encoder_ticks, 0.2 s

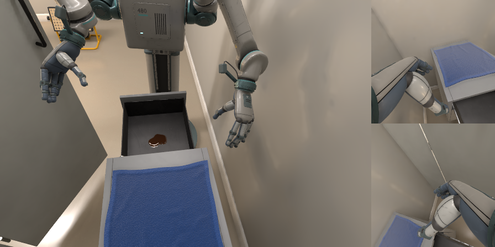R joints 165 42 27 132 51 67 -13, 553 -181 1030, 76 42 -50, 28 -90 -32, 93, tips 15 -10 122, 21 103 119, 4 105 123, -13 105 119, -28 101 98. L joints 149 -9 -28 116 -90 46 95, 561 276 908, 15 -44 -88, -95 -31 -1, 93, tips 15 10 122, 21 -103 119, 4 -105 123, -13 -106 119, -28 -102 98. Torso joints 710. Camera 955 150 1419, -62 1 -78, -4 100 5
3929,2529,2359,3546,2623,2805,1897,93,15,-10,122,21,103,119,4,105,123,-13,105,119,-28,101,98,3748,1944,1734,3373,1028,2571,3129,93,15,10,122,21,-103,119,4,-105,123,-13,-106,119,-28,-102,98,710

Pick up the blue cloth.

3929,2530,2359,3547,2622,2804,1898,93,15,-10,122,21,103,119,4,105,123,-13,105,119,-28,101,98,3672,1993,1860,3266,1047,2414,3009,93,15,10,122,21,-103,119,4,-105,123,-13,-106,119,-28,-102,98,711
